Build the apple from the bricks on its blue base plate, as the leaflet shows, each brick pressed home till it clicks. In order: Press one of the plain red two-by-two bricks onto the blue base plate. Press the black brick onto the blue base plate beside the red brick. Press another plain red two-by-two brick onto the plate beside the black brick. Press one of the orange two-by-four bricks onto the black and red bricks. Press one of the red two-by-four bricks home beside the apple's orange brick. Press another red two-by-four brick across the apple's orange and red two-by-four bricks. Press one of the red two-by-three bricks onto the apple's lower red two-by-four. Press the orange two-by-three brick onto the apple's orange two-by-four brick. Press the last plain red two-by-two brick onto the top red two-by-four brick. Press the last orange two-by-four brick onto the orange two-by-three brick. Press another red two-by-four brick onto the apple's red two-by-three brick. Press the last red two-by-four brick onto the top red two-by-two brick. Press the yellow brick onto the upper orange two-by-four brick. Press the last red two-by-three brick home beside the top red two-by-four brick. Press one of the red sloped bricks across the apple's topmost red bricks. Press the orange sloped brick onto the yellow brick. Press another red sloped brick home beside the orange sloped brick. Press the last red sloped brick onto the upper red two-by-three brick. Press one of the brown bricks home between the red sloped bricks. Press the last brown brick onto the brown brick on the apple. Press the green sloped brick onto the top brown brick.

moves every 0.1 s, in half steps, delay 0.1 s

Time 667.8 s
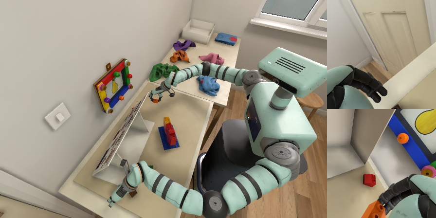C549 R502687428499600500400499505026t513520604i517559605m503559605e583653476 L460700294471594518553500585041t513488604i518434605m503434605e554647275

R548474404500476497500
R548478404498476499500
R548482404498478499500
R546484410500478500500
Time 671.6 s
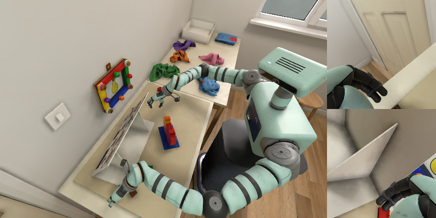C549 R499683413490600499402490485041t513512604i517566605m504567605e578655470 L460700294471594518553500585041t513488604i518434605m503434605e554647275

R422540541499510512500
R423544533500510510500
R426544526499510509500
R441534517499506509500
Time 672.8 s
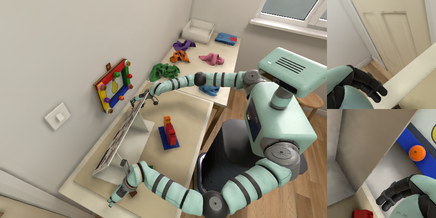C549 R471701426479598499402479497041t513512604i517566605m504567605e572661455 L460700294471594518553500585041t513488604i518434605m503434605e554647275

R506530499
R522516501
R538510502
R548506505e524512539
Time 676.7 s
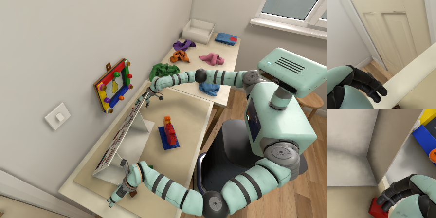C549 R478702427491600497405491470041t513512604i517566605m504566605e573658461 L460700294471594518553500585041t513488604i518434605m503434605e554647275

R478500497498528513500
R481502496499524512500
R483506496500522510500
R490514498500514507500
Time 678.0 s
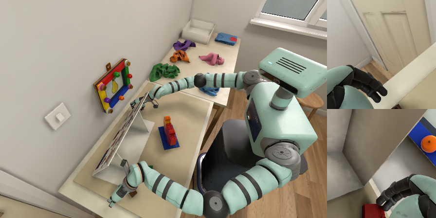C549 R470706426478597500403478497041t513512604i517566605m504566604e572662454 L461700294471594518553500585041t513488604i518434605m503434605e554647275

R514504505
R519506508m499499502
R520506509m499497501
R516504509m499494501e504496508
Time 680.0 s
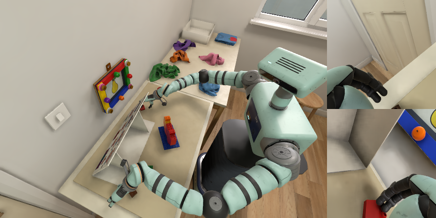C549 R483707432478598500402478497041t513512604i517566605m503565605e581664469 L460700294471594518553500585041t513488604i518434605m503434605e554647275

R519492508m500499500
R509486504m500500499
R500482500501494496500
R494482501500486493500m500501500
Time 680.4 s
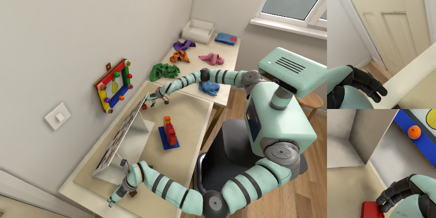C549 R487705434479598499402479496041t513512604i517566605m503565605e584664472 L460700294471594518553500585041t513488604i518434605m503434605e554647275

R490482503501478488500m500501500
R488482504502474487500
R484484501502470487500
R484490501504470488500
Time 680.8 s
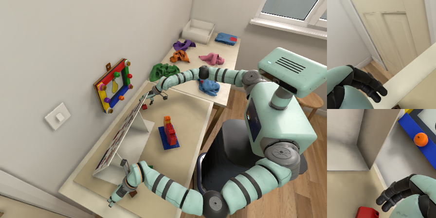C549 R484702434488599498403488479041t513512604i517566605m503566605e581658471 L460700294471594518553500585041t513488604i518434605m503434605e554647275

R484492501504472488500
R487494501504472488500
R490496500504476491500
R496498499505484493500
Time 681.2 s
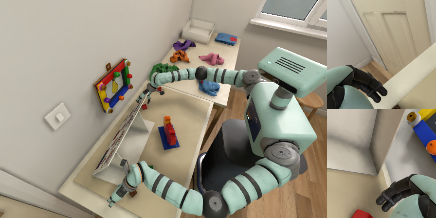C549 R481702435498600499409498458041t513512604i517566605m503566605e574655464 L460700294471594518553500585041t513488604i518434605m503434605e554647275

R500496500502492497500
hold
hold
hold
R506508499500506500500
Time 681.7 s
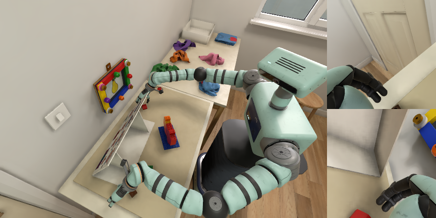C549 R480702435501600500412501453041t513512604i517566605m503566605e572654461 L460700294471594518553500585041t513488604i518434605m503434605e554647275

R508520499499510502500
R508526499500508503500
R507526500502506501500
R506520499
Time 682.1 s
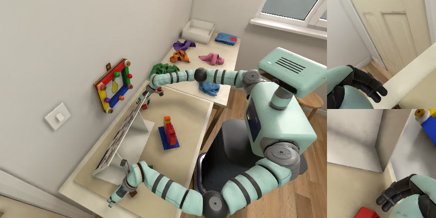C549 R481706434500600500409500458041t513512604i517566605m503566605e573656461 L460700294471594518553500585041t513488604i518434605m503434605e554647275

R504512501t500503500i501498500m500498500
R504506501t500508500i501492500m500492500
Rt500512500i500488500m500488500
R503496500t500503500i500496500m500497500
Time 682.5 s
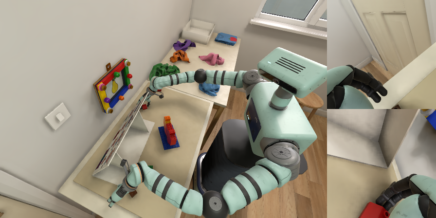C549 R481710435500600501409500459037t513515604i518564605m503564605e573658461 L460700294471594518553500585041t513488604i518434605m503434605e554647275

R504490498t500506499i500497499m500499499
R510474493t501515496i500494498m500498498
R518456481500502500500t502522494i499488497m500494498e503478517
R534444463500504500500t502520494
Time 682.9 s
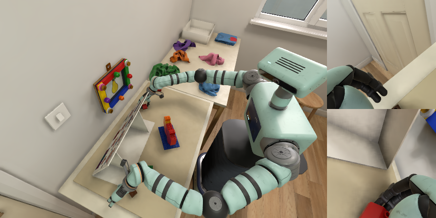C549 R481709434500600501409500459029t513518604i518560605m503560605e574657462 L460700294471594518553500585041t513488604i518434605m503434605e554647275

R548438446498506499500t502520494i499486496m500492498
R555436436498506499500
R556438434500506500500
R555438436500508500500m501492498
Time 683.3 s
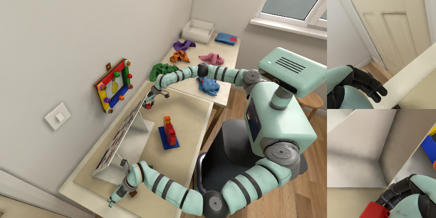C549 R489697425500600500407500462026t513521604i517560605m503560605e576651469 L460700294471594518553500585041t513488604i518434605m503434605e554647275

R553438435498508499500
R553436435498506499500
R553436435498506499500
R557446433500506497500
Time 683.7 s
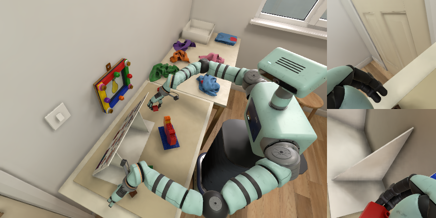C549 R502682409499600500405499468026t513521604i517559605m503559605e576644470 L460700294471594518553500585041t513488604i518434605m503434605e554647275

R560462429501506498500
R562482426500508500500
R560498429498508499500
R544508448
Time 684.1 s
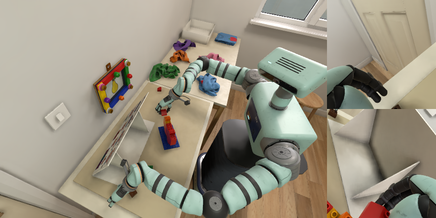C549 R513674395499600501404500472026t513521604i517559605m504559605e572638465 L460700294471594518553500585041t513488604i518434605m503434605e554647275

R525514471500502500500
R511510488500502500500
hold
R503498502
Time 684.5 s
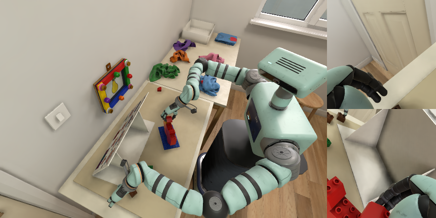C549 R521677385500600501403500476026t513521604i517559605m504559605e569638461 L460700294471594518553500585041t513488604i518434605m503434605e554647275

R503496502
hold
R503500502503496500500
R504504501504494501500
R504506501
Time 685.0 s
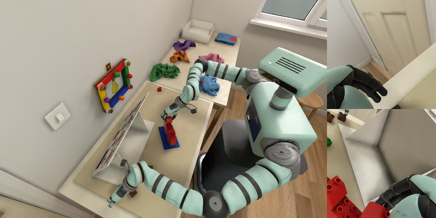C549 R521677385500600501403500475026t513521604i517559605m504559605e569638461 L460700294471594518553500585041t513488604i518434605m503434605e554647275

R503508502500498500500
R502514504
R502518504
R502516501
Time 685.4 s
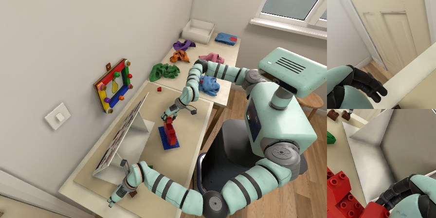C549 R521680385500600502404501473026t513521604i517559605m504559605e570640461 L460700294471594518553500585041t513488604i518434605m503434605e554647275

R502512501
R503510502
R503510502t501520494i500487497
R502512501
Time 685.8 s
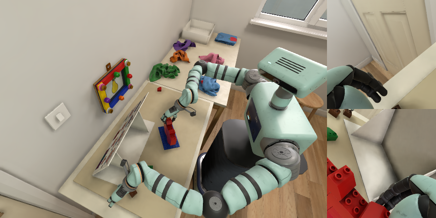C549 R521683385500600502404501473026t513520604i517559605m504559605e570642461 L460700294471594518553500585041t513488604i518434605m503434605e554647275

R502516501
R502516501
hold
hold
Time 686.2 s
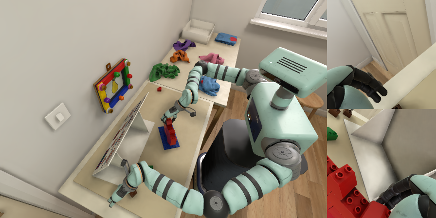C549 R521684385499600502404500473026t512521604i518559605m504559605e570643461 L461700294471594518553500585041t513488604i518434605m503434605e554647276

hold
Rt501516496i500491498m500495499
R503504502t500505499i500497500m500498500
R503502502t500499500i500501500m500501500
R504500501t500499500i500501500m500501500
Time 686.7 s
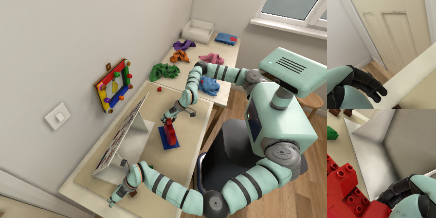C549 R521685385499600502404500473027t512520604i518559605m504559605e570643461 L461700294471594518553500585041t513488604i518434605m503434605e554647276

R504498501t500498500i500502500m500502500
R504490501t500498500i500502500m500502500
R502476501t500494500i500505500m500506500
R502462501t500497500i500502500m500502500
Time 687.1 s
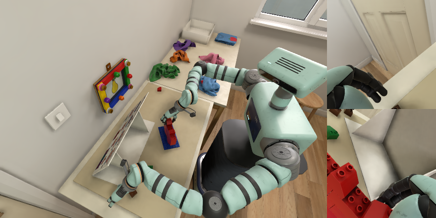C549 R521685385500600502404501473031t512517604i518562605m504561605e570643461 L460700294471594518553500585041t513488604i518434605m503434605e554647275

R499464504497500500500
R497472508496500499500
R498484506
hold
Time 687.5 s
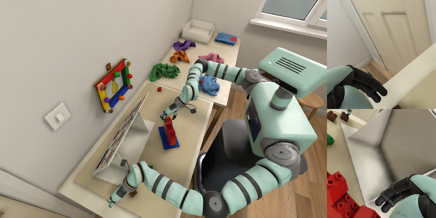C549 R521679386500600501404500473037t512514604i518564605m504564605e570639462 L460700294471594518553500585041t513488604i518434605m503434605e554647275

hold
Rt501503500i500497500m500497500
Rt501506500i500495500m500495500
hold
Rt500504500i500495500m500495500
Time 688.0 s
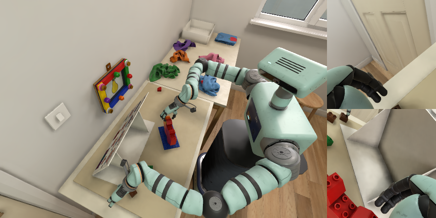C549 R521678386500600500404500473032t513517604i518562605m504561605e570639462 L460700294471594518553500585041t513488604i518434605m503434605e554647275

Rt500503500i500495500m500495500
Rt500503500i500495500m500495500
Rt500503500i500495500m500495500
Rt500504500i500495500m500495500
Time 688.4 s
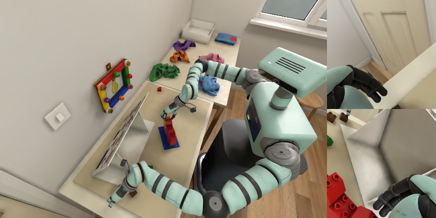C549 R521678386500600500404500473022t513521604i518556605m504555605e570639462 L460700294471594518553500585041t513488604i518434605m503434605e554647275

Rt500504500i500495500m500495500
Rt500504500i500495500m500495500
Rt500504500i500495500m500495500
Rt499504500i500495500m500495500
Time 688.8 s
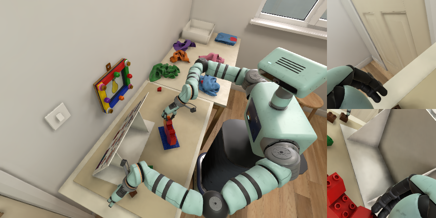C549 R521678386500600500404500473012t513525604i518550605m504550605e570639462 L460700294471594518553500585041t513488604i518434605m503434605e554647275

Rt499504500i500495500m500495500
Rt500504500i500494500m500495500
Rt500504500
Rt500504500
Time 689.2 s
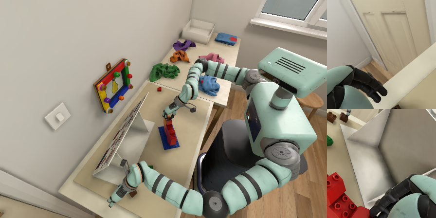C549 R521678386500600500404500473002t513530604i518544606m504544605e570639462 L460700294471594518553500585041t513488604i518434605m503434605e554647275

Rt500504500
R502504501t500505500
R502510501t500502499i500498499m500499499
R502514501t501509497i499493498m500497499
